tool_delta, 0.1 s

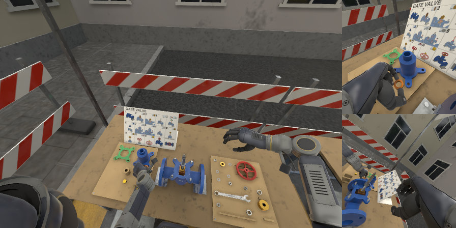R 270 516 321, -39 89 24, -75 -46 47, 40, tips 15 19 125, 21 74 126, 4 75 125, -12 75 122, -27 77 109. L -159 832 353, 23 89 38, 86 0 -52, 13, tips 17 -26 107, 17 -65 108, 6 -44 67, -10 -42 60, -22 -40 55. Base. Camera 1640, 0 70 71, 100 0 0

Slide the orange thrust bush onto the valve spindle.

R500500500500500500499t500500500i500500500m500500500r500500500l500500500 L529525463494500512497t500499500i500503499m500500500r500500500l500500500 B500500500
